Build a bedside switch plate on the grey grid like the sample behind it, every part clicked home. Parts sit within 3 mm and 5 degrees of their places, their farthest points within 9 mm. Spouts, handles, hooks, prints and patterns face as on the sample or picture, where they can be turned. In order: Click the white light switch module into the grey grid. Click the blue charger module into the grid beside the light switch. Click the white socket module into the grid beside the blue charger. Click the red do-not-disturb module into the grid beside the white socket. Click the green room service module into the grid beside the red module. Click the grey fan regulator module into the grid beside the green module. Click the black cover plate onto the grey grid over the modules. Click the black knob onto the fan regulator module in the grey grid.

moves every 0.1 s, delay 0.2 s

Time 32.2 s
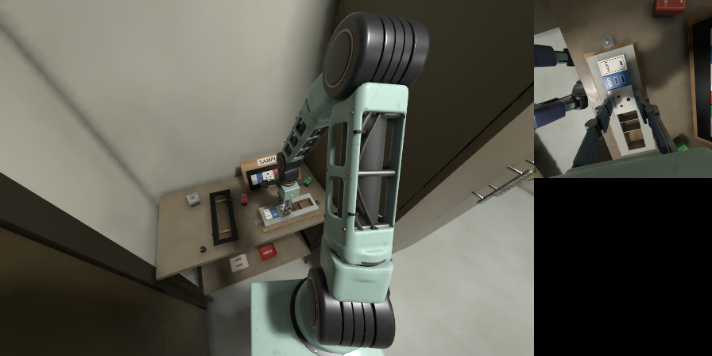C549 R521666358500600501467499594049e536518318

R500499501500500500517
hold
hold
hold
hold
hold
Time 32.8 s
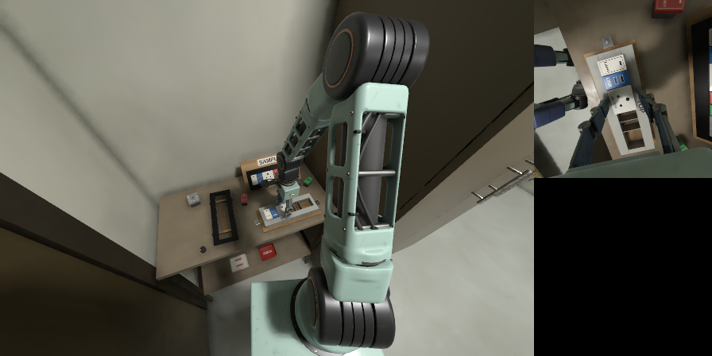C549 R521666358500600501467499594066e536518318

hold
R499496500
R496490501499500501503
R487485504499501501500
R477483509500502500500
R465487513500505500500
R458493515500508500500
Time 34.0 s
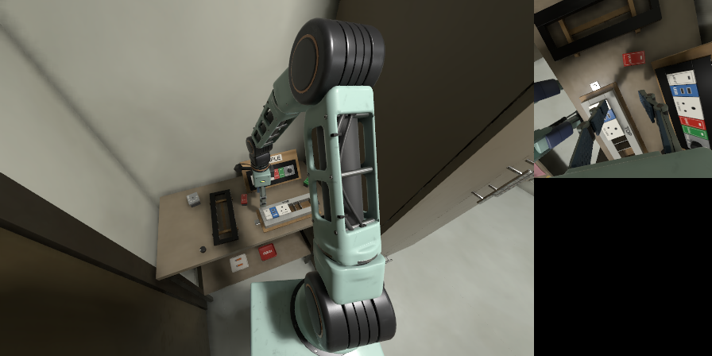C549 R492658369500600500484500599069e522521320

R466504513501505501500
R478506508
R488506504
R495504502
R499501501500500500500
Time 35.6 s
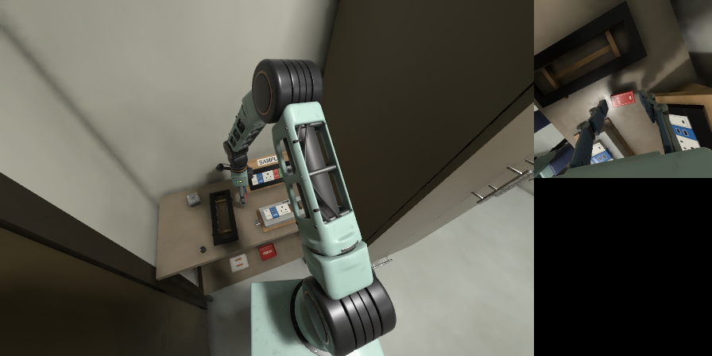C549 R476668375500600500492500600069e511532328

R500502500500500500460
R500501500500500500460
R500500500500500500490
R500500500500500500490
R500500500500500500490
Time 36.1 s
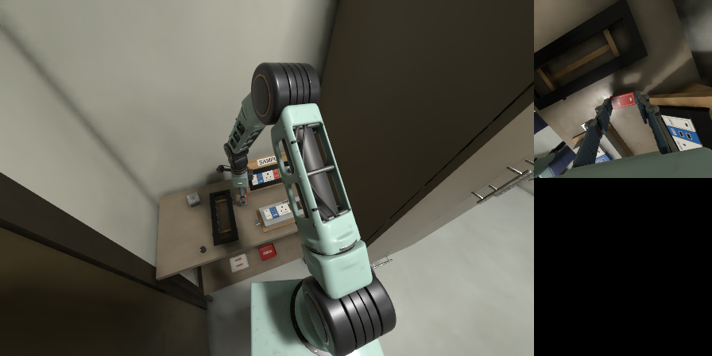C549 R476669375500600500493500600049e510533328

hold
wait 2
R501494500
R502487500
R506476498
R513468497500499500500
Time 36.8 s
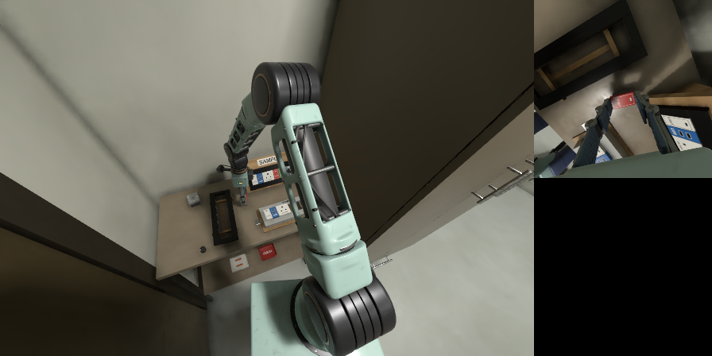C549 R476667375500600500493500600049e511531327

R526468494500496500500
R538476491499494500500
R545486490499493500500
R548495489499493500500
R549499489500492500500
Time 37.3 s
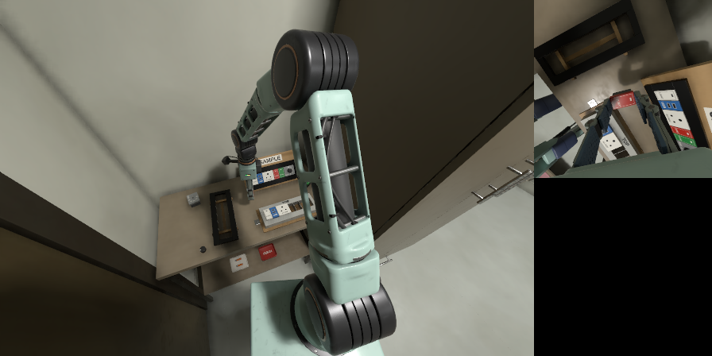C549 R487654372499600501488499599049e520521320

R548500488500492499500
R549501488500493499500
R547501490500493500500
R545504490499494500500e518496493
R539506491500496499500e514498496
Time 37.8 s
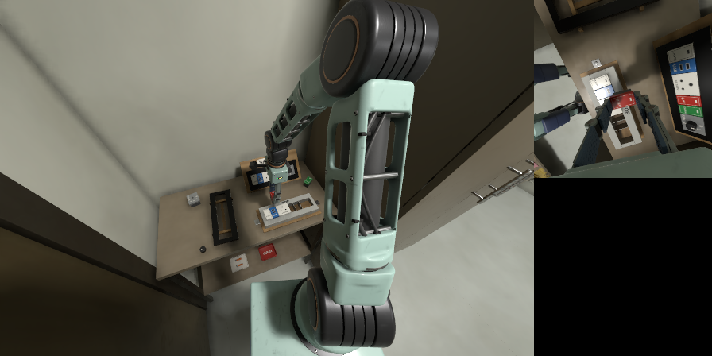C549 R517653365499600501473499596049e538514312

R525508494500498499500e510501501
R513509497
R505506499
hold
hold
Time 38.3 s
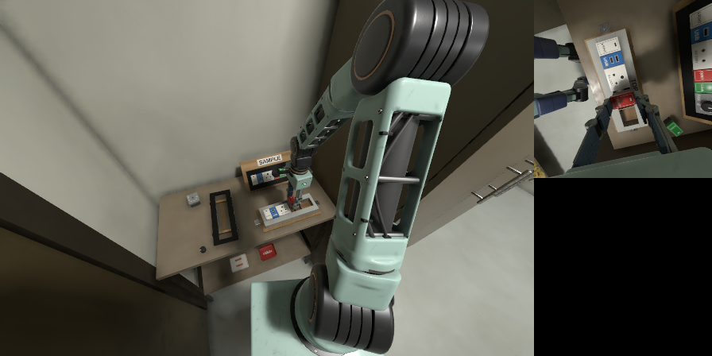C549 R531656362499600500467500595049e543514312

hold
hold
hold
R499502500
R499504500
R499507500
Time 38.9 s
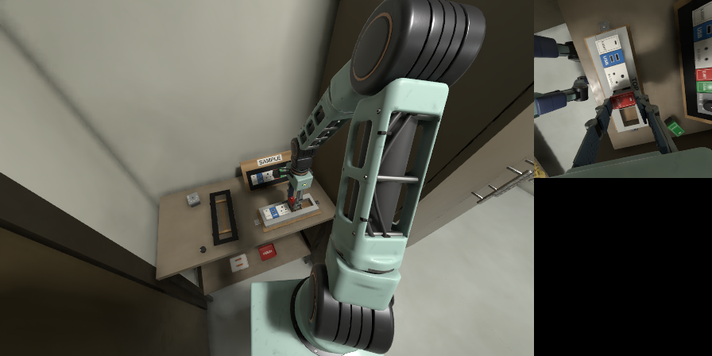C549 R532657362500600500467500595049e542515313

R500509500
R500511500
R500511500
R501511500
R500512500
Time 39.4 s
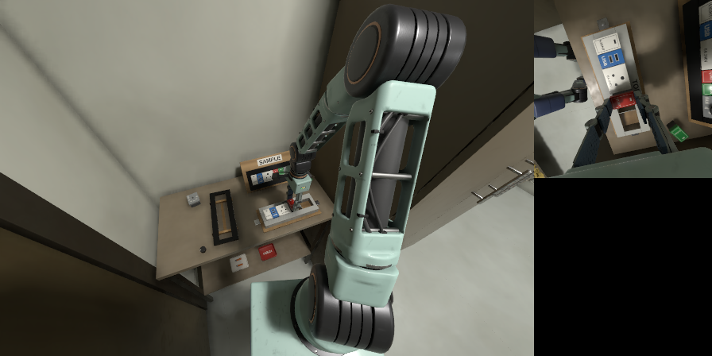C549 R531662362500600500467500595049e542517317

R499513500500499500500
R500512500
R500512501
R500516501
hold
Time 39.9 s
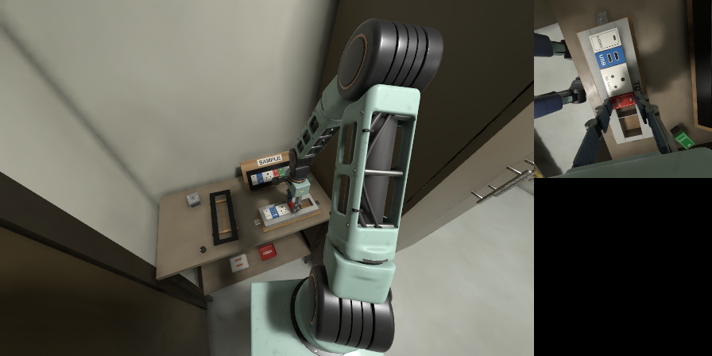C549 R531667362500600500467500594049e542520321

R500517500
hold
hold
R500508501
R500500501
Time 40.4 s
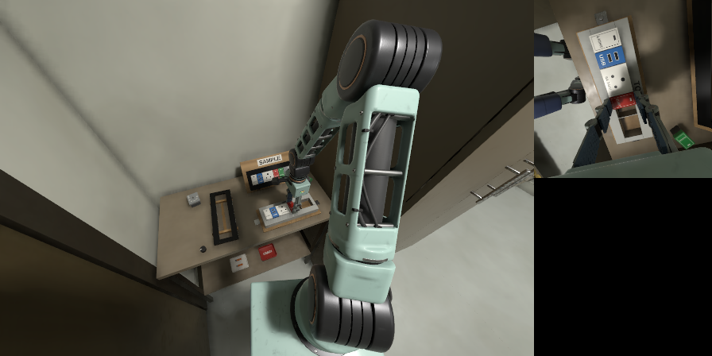C549 R531666363500600501467499594049e542520321

R500499501
R500498501
hold
hold
R500499501500500501517
hold
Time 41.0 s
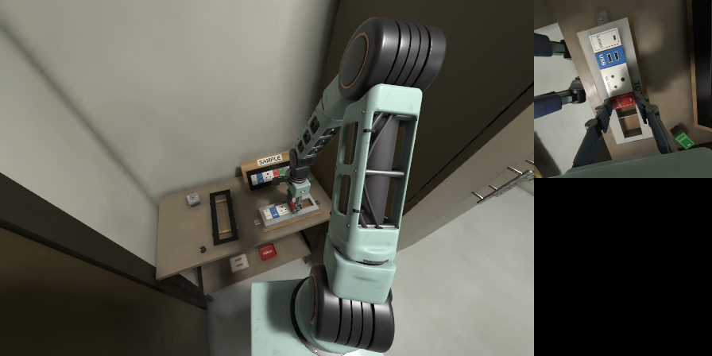C549 R531666361500600501467499594049e542520319

hold
hold
hold
hold
hold
hold
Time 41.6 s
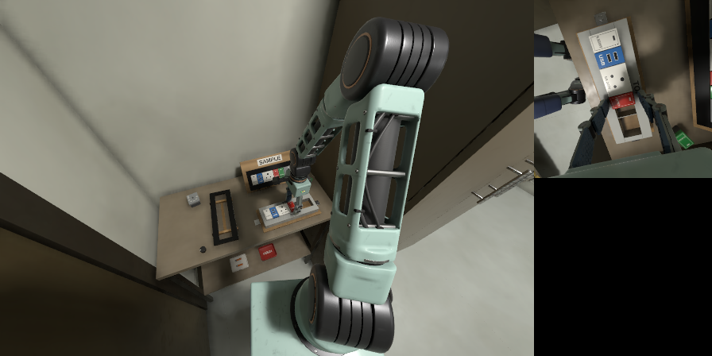C549 R532666362499600501467499594066e543520319

R500495501
R502489504499501499503
R508484513499506499500
R514484523500513500500
R520488531500522500500
R522494536500529500500
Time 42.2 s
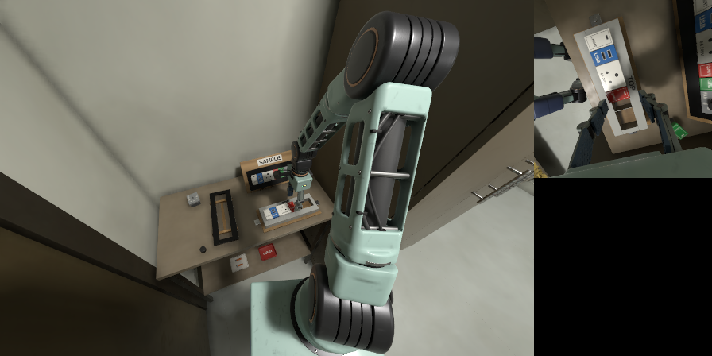C549 R535660368500600500476500597069e544518317

R522499538500532500500
R523500538500533500500
R523501538500533499500
R522501537500531499500
R521503535501527500500
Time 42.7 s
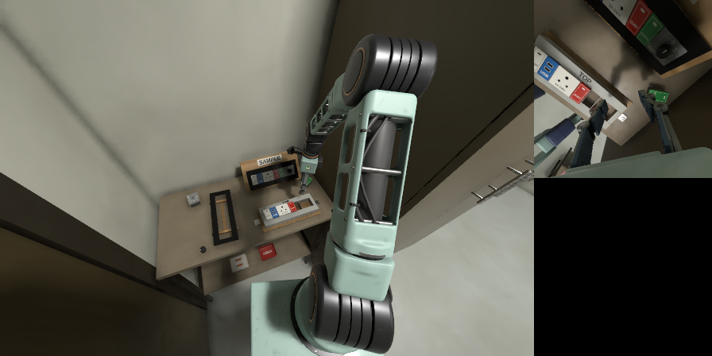C549 R547658388499600499535501594069e545526326

R519505531501521500500
R514507522501512499500
R507507513
R503504505
R501501501500500500500
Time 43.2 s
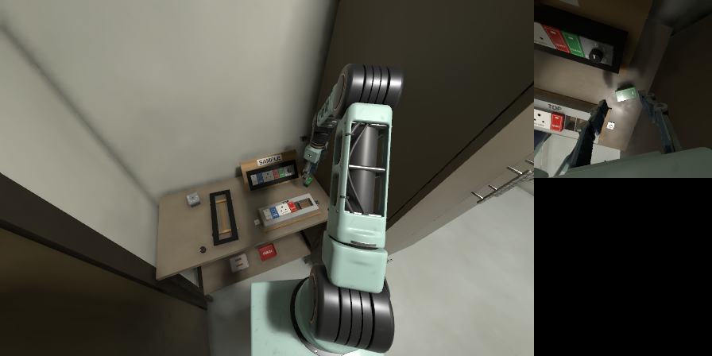C549 R556661402500600500563501577069e547536334

hold
R500500500
R500501500
R501504500501500500500
R501509500
R501513500
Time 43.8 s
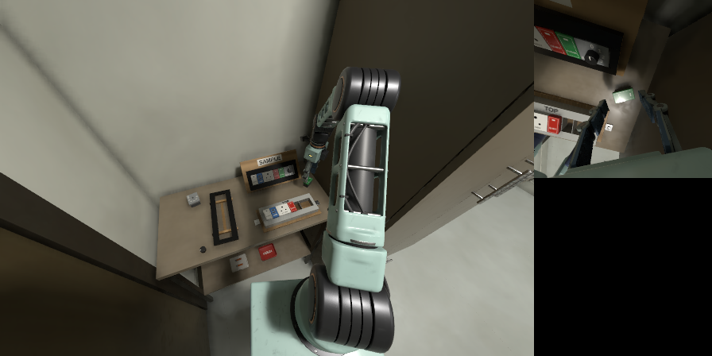C549 R556661402500600500563501577069e547536335

R501516500
R501513500
R501508501500500499460
R500504500500500499460
R499502500500500500460
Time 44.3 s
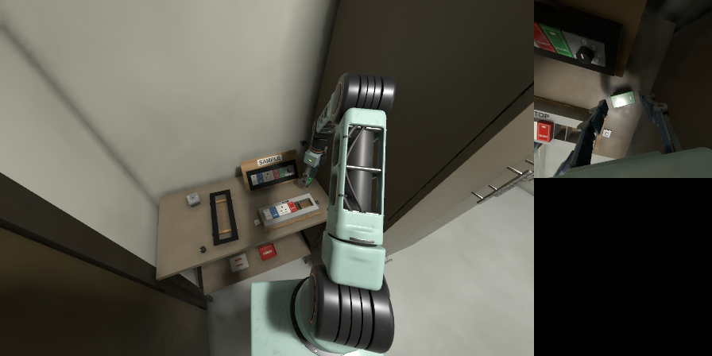C549 R557668402500600500564500577069e548540337

R500501500500500500460
R500500500500500500490
R500500500500500500490
R500500500500500500490
hold
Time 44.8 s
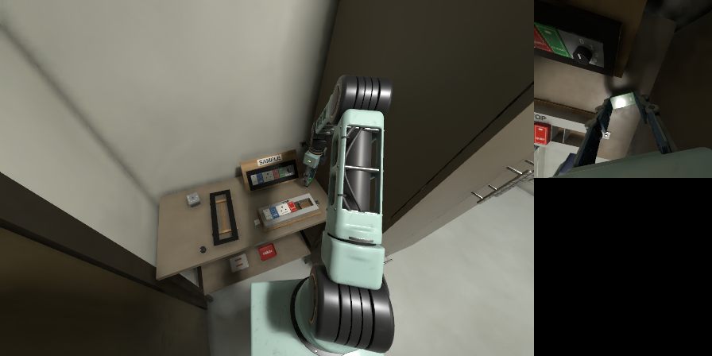C549 R557669403500600500564500577049e547540338

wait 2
R500494500
R499486498501499500500
R497475493500497500500
R494467486500492500500
R489469477500482500500e496470476
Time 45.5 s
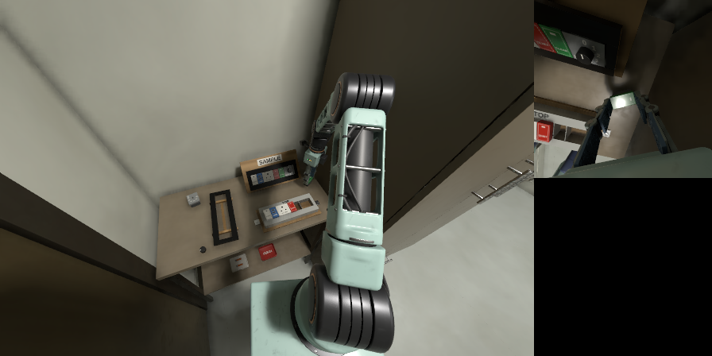C549 R557666402500600501563499578049e547538336

R485477468499472500500e497472474
R483488463499467500500e500476475
R482495460499465500500
R481499461499466501500
R481501461499467500500
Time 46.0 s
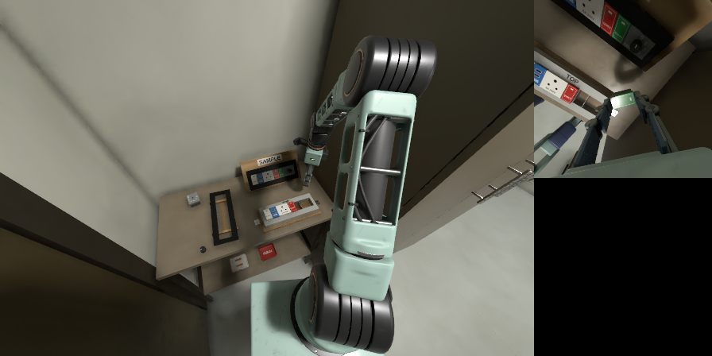C549 R549652386501600501522499598049e546521320

R483504462499471500500
R484506466499477500500
R489508476500486501500
R494509487
R498506495
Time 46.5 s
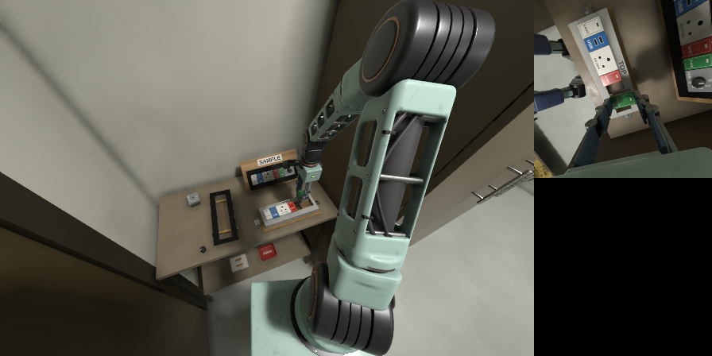C549 R539654366500600501469499595049e546514312

R499502499499500500500
hold
hold
R500502501500501499500
R500504501
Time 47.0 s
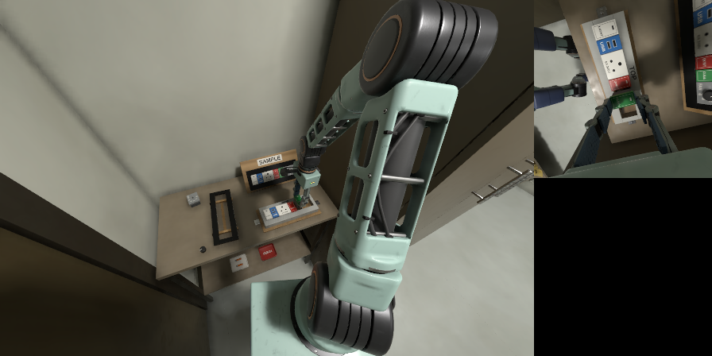C549 R538656364500600500466500594049e546515313

R500507501
R500509500
R500510500
R500511500
R500512500
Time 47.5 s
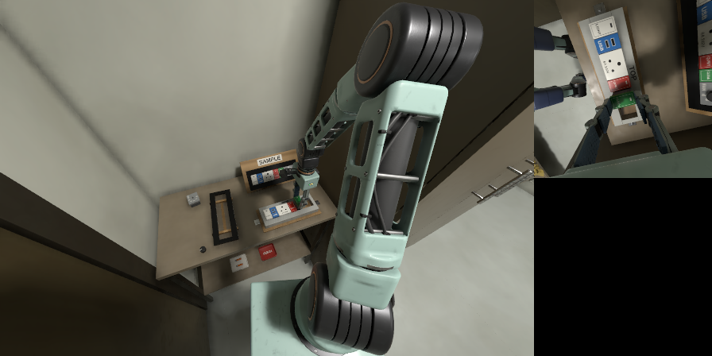C549 R538659364501600500467500594049e545516315

R500512500
R500512500
R500512500
R500512501
R500517500
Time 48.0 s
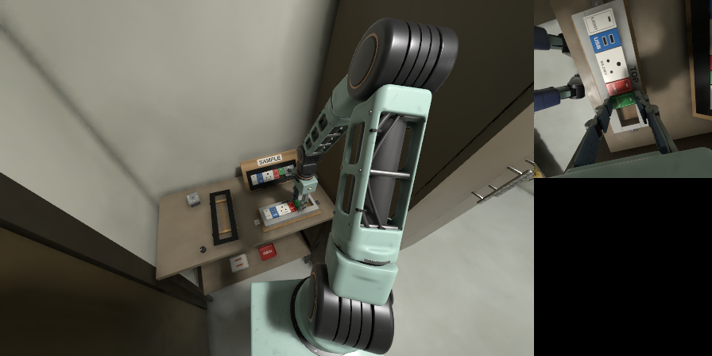C549 R538666364501600500467500594049e545520320

R500517500
hold
hold
R500508501
R500500501
R500499501
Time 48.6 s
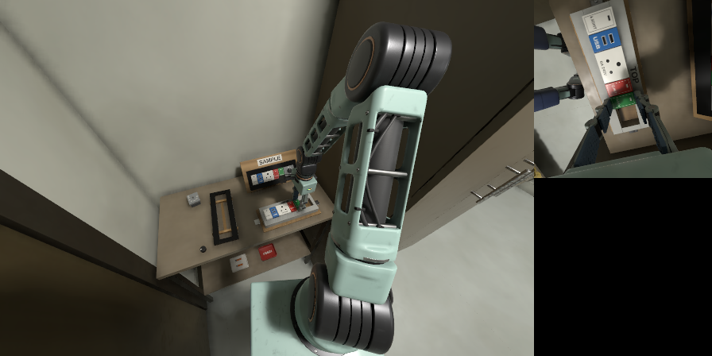C549 R538666365501600501467500594049e545520321

hold
hold
R500499501500500500517
R500500501
hold
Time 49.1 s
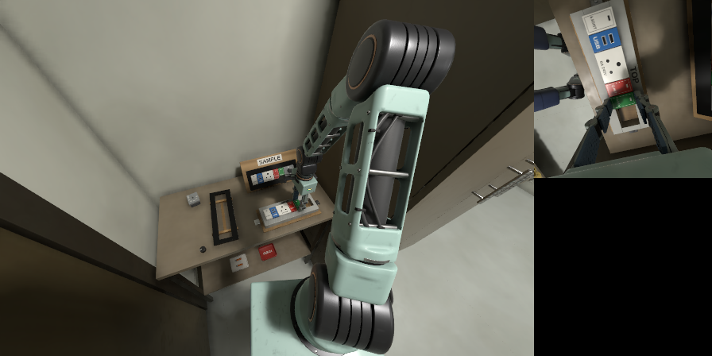C549 R538666364501600501467500594049e545520320

hold
hold
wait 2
R499494500
R495488500499501501503
R483483501500502501500
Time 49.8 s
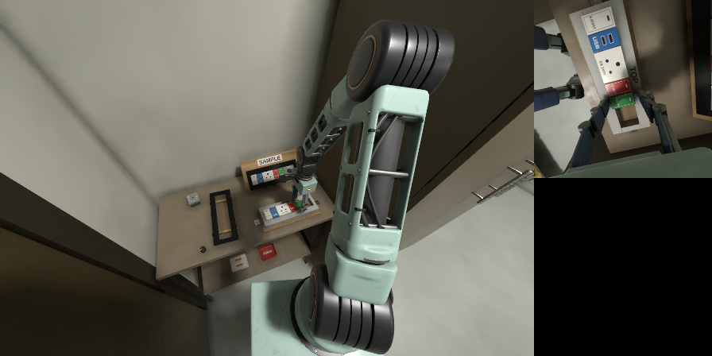C549 R538666364501600501467500594066e545520320

R469482503500504500500
R458488504500508499500
R453495505500513500500
R453499505500516500500
R454500504500517500500
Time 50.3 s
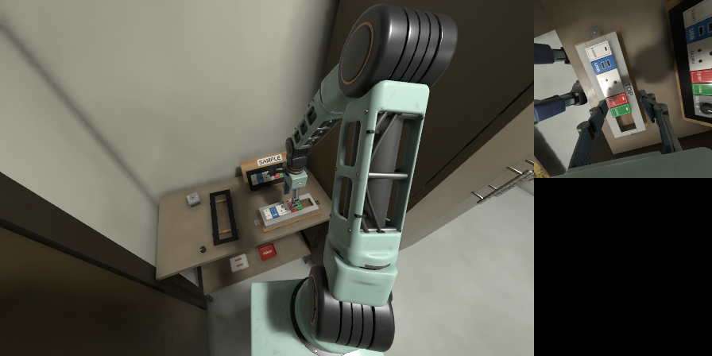C549 R526658365500600501474500597069e538516316

R454501504500517500500
R454500505500518500500
R454500505500518500500
R455500504500518500500
R455500504500518501500e470508500
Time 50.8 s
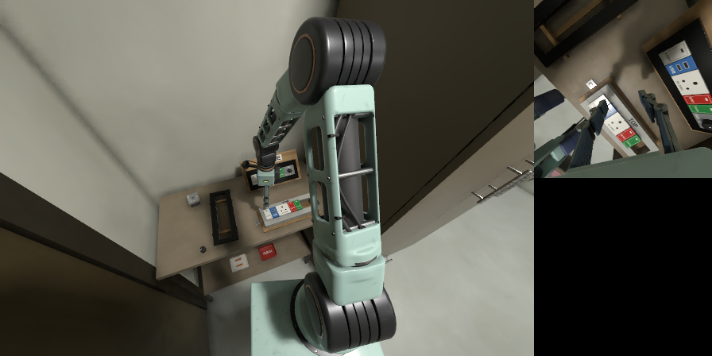C549 R500658368501600500506500600069e522519318

R455500505500517501500
R455501505501517500500
R456501504501518500500
R454500504501518500500
R455500505500517500500
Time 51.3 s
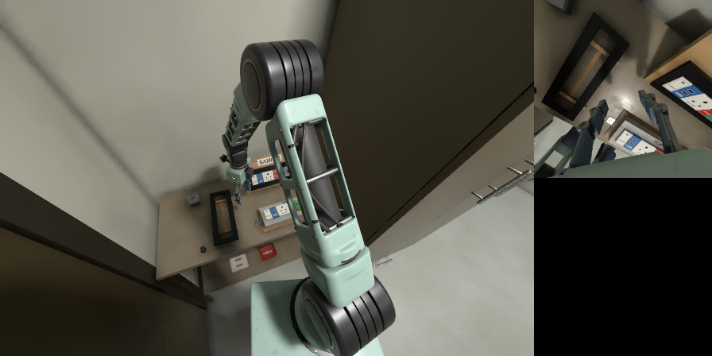C549 R472658371501600500542500591069e503526318

R456500505500517500500
R454500505500518501500
R454500504501518501500
R454501504501518500500
R454501505500517500500
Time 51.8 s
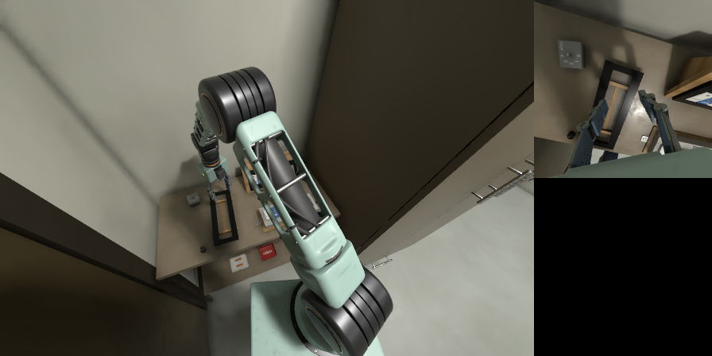C549 R450658373500600500568500574069e491533318

R453501505500515500500
R455503505501511500500
R459505504501507501500
R471507503
R484507502
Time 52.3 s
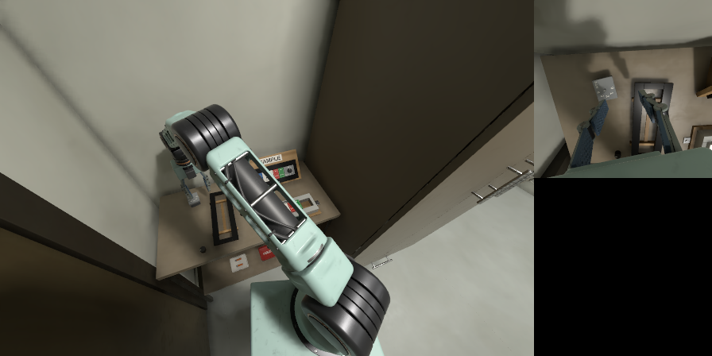C549 R422659376501600500587499550069e474552318

R494504501
hold
hold
R500500500
hold
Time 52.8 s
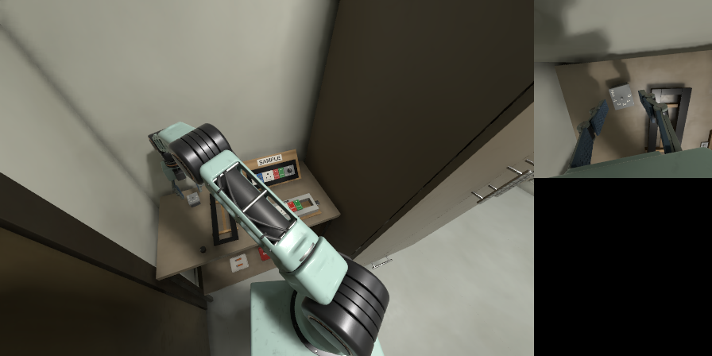C549 R416661376500600500588500548069e472556318

R500502499
R500506498
R499511497
R499516497
R499515498
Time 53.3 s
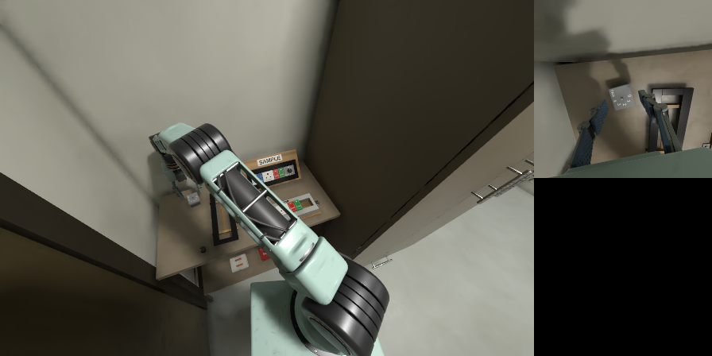C549 R416663376500600500587500548069e472557318

R500511499
R500506500500500500460
R500503500500500500460
R500502500500500500460
R500501500500500500460
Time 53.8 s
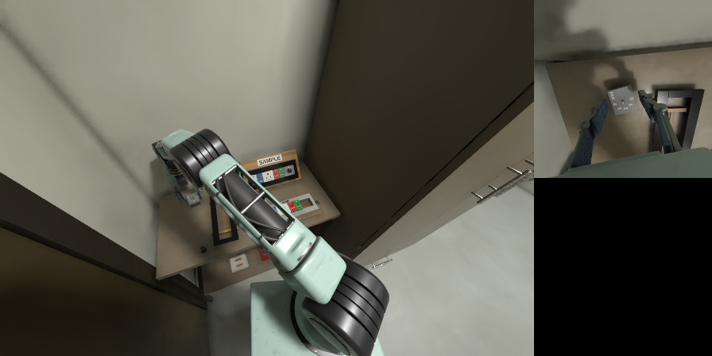C549 R415669375500600500587500548059e471560319

R500500500500500500490
R500500500500500500490
R500500500500500500490
hold
hold
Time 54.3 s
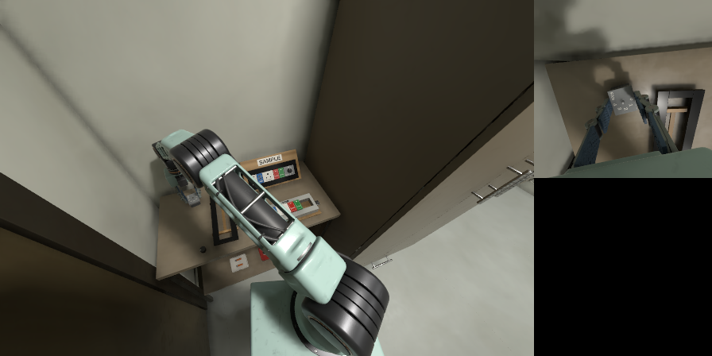C549 R415669375500600500587500548049e471560319

hold
R500494500
R502485500
R509472500500499500500
R518464499500498500500
R532468498499495500500
R544478497499491500500
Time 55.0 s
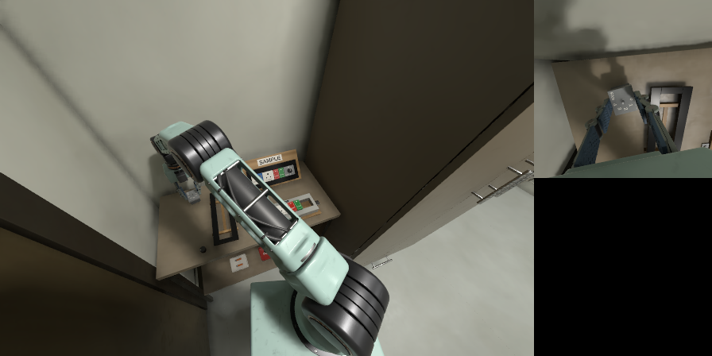C549 R419658375500600501587500550049e474550317

R550490497499486500500
R552496497500483499500
R553499497500482499500
R552500497499482499500e527479499
R553500497499481500500
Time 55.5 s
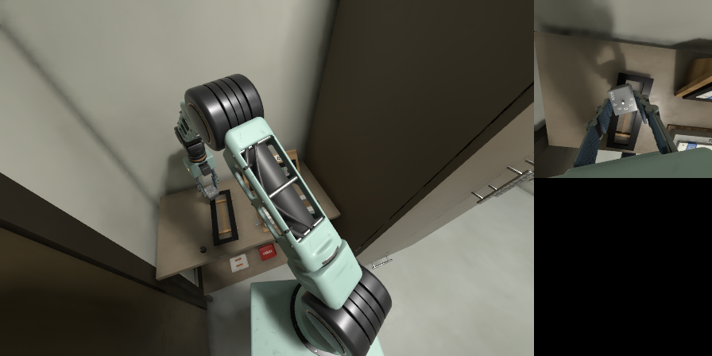C549 R443652373499600501573500568049e487534316

R553500497500481500500
R554500497500481499500
R553500497499482499500
R551500497499482500500
R553500497499481500500
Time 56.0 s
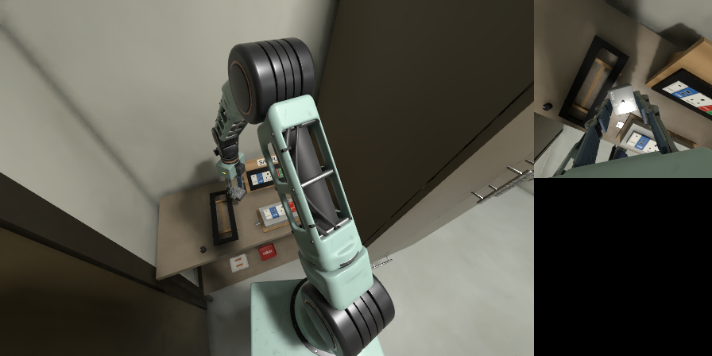C549 R476652372500600500541500591049e507522316

R553499498500481500500
R553499497500481500500
R552500497500482500500
R552500497500482500500
R552500497500481499500
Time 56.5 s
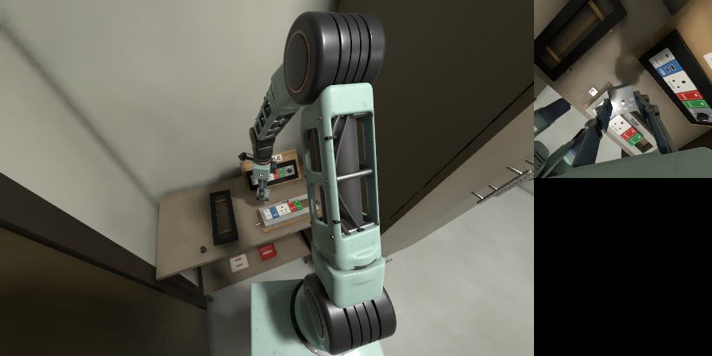C549 R505652370499600500507500600049e525516315

R553500498500481499500
R553500498500483500500
R553501497499485500500
R549503497500488500500
R544506498500493499500
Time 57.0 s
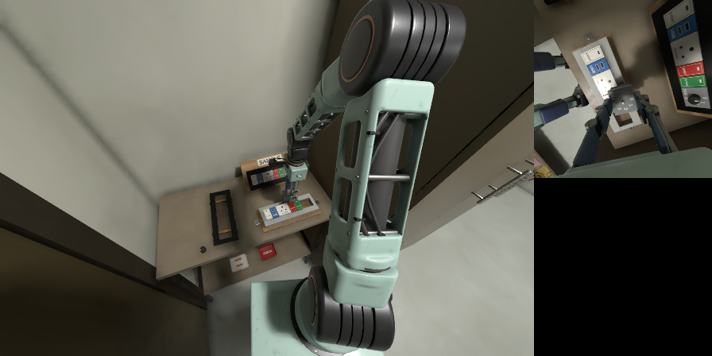C549 R531652368499600500477500597049e539515313

R530508498500497499500
R515509499
R506506500
hold
hold
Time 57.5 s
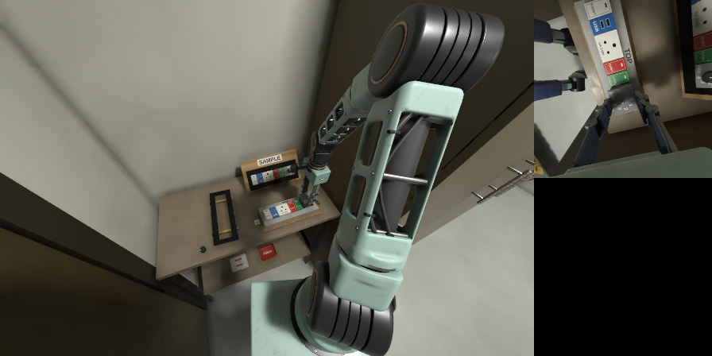C549 R548656367500600500467500594049e549516314

hold
R499502500
R499504500
R499506500501500500500
R500508500
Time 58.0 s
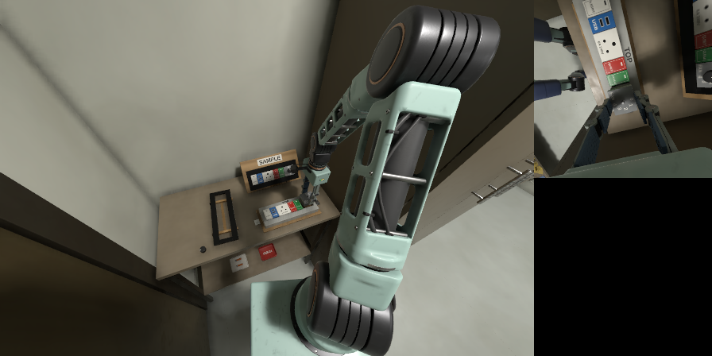C549 R548657367500600500467500595049e549517315

R500510500
R500512500
R500512500
R500512500
R500512500e496507509
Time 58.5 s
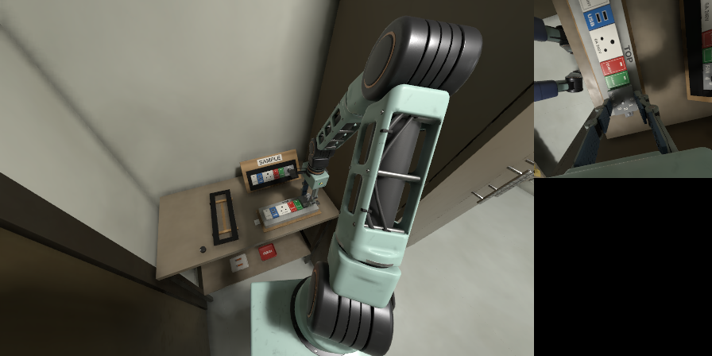C549 R548663367500600501467499595049e550520318

R500512500
R499512500
R499515500
R499516500
hold
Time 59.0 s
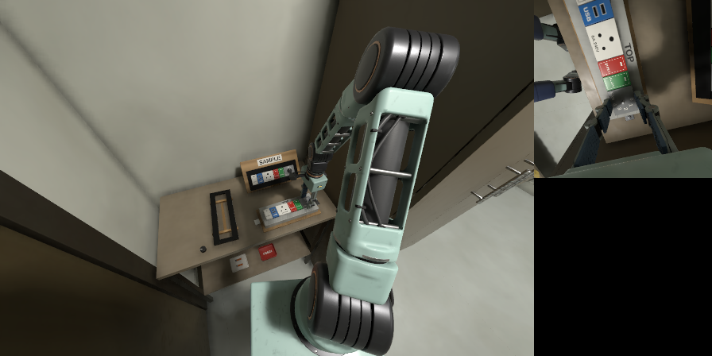C549 R548666369501600501467499594049e549522322

hold
R499507500
R499500500
R499498500
hold
hold
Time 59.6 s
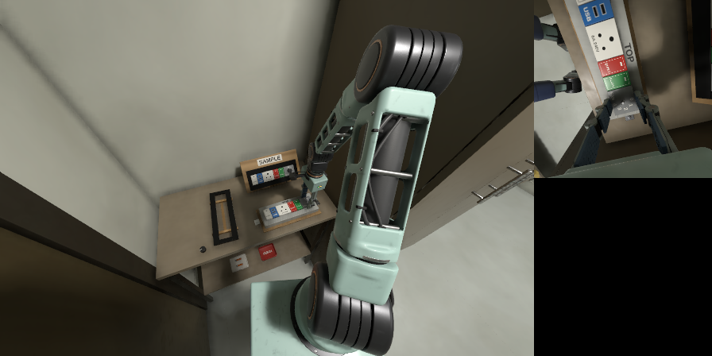C549 R548666367501600501467499595049e549521320

R499498500500500500517
R499499501
hold
hold
hold
hold
